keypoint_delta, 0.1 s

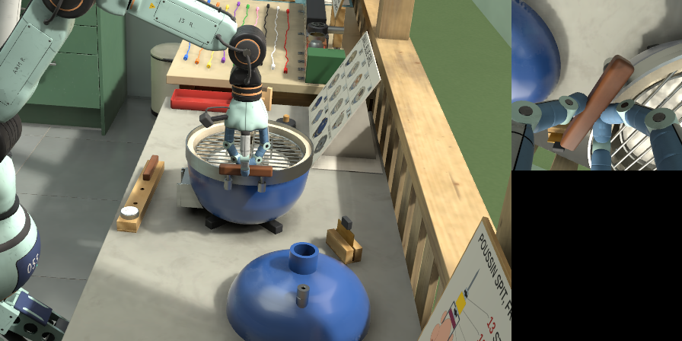R 20 700 1378, 4 100 -6, 4 6 100, 11, tips 0 -18 146, 4 10 141, -6 10 142. Base. Camera 901, 3 46 89, 100 -6 0

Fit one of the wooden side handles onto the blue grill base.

R500506500501500486502501513t500533478i475479475m526479475
